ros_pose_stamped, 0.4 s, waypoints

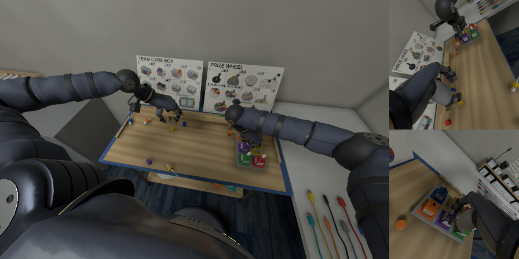R 520 -73 95, 1 0 -100, 28 -96 1, 9, tips 19 37 122, 23 55 122, 8 66 125, -10 43 56, -22 42 51. L 431 280 193, 0 0 -100, -57 82 0, 34, tips 15 -22 124, 23 -71 125, 6 -71 125, -10 -40 66, -21 -40 59. Base. Head 23 53. Camera 120 30 625, 56 24 -79, 39 -92 0
right_pose: {position: {x: 0.5202, y: -0.0730, z: 0.0948}, orientation: {x: 0.990, y: 0.143, z: 0.004, w: 0.002}}
right_gripper: {position: 0.0086}
right_thumb: {thumb_x: 0.0188, thumb_y: 0.0367, thumb_z: 0.1225}
right_index: {index_x: 0.0226, index_y: 0.0549, index_z: 0.1224}
right_middle: {middle_x: 0.0077, middle_y: 0.0656, middle_z: 0.1254}
right_ring: {ring_x: -0.0097, ring_y: 0.0426, ring_z: 0.0557}
right_little: {little_x: -0.0217, little_y: 0.0419, little_z: 0.0508}
left_pose: {position: {x: 0.4307, y: 0.2795, z: 0.1930}, orientation: {x: -0.301, y: 0.954, z: 0.000, w: 0.000}}
left_gripper: {position: 0.0339}
left_thumb: {thumb_x: 0.0149, thumb_y: -0.0224, thumb_z: 0.1239}
left_index: {index_x: 0.0234, index_y: -0.0712, index_z: 0.1252}
left_middle: {middle_x: 0.0063, middle_y: -0.0714, middle_z: 0.1248}
left_ring: {ring_x: -0.0097, ring_y: -0.0400, ring_z: 0.0661}
left_little: {little_x: -0.0210, little_y: -0.0396, little_z: 0.0591}
base: {forward: 0.0000, left: 0.0000, turn_left: 0.000}
head: {pan: 0.400, tilt: 0.917}

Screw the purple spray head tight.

right_pose: {position: {x: 0.5170, y: -0.0729, z: 0.0946}, orientation: {x: 0.996, y: 0.088, z: 0.000, w: 0.002}}
right_gripper: {position: 0.0004}
right_thumb: {thumb_x: 0.0173, thumb_y: 0.0527, thumb_z: 0.1166}
right_index: {index_x: 0.0215, index_y: 0.0495, index_z: 0.1213}
right_middle: {middle_x: 0.0052, middle_y: 0.0505, middle_z: 0.1203}
right_ring: {ring_x: -0.0099, ring_y: 0.0421, ring_z: 0.0561}
right_little: {little_x: -0.0211, little_y: 0.0411, little_z: 0.0515}
left_pose: {position: {x: 0.4296, y: 0.2790, z: 0.1936}, orientation: {x: -0.301, y: 0.954, z: 0.000, w: 0.001}}
left_gripper: {position: 0.0341}
left_thumb: {thumb_x: 0.0151, thumb_y: -0.0221, thumb_z: 0.1239}
left_ring: {ring_x: -0.0097, ring_y: -0.0405, ring_z: 0.0655}
left_little: {little_x: -0.0208, little_y: -0.0396, little_z: 0.0591}
base: {forward: -0.0001, left: 0.0000, turn_left: 0.000}
